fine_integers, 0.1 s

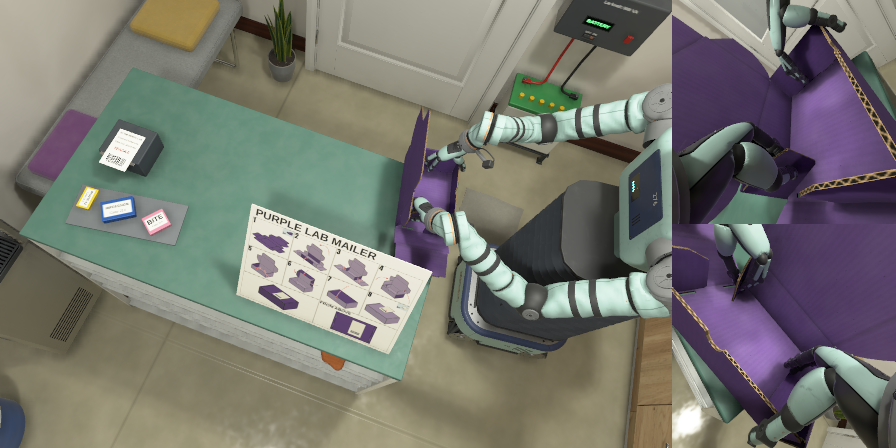R 523 -81 921, -21 0 -98, 97 14 -21, 81, tips 13 -7 104, 18 89 104, 3 90 105. L 592 91 915, 19 1 -98, -58 81 -10, 0, tips 12 -34 103, 17 -43 105, 4 -43 105. Base. Camera 771 665 2101, 2 -38 -92, -97 -23 8
52274,-8133,92147,-19502,-22411,2088,8060,1341,-660,10372,1775,8875,10436,286,8989,10544,59204,9119,91503,-9142,28124,-754,0,1180,-3411,10335,1720,-4290,10458,382,-4320,10475,0,0,0

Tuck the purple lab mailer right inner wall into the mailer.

52141,-8504,91893,-19354,-22606,2289,8060,1366,-500,10420,1770,8872,10443,286,8889,10544,59270,9133,90427,-9159,28240,-682,0,1767,-6448,8556,1586,-2272,9335,427,-3065,9794,-2,-4,-2
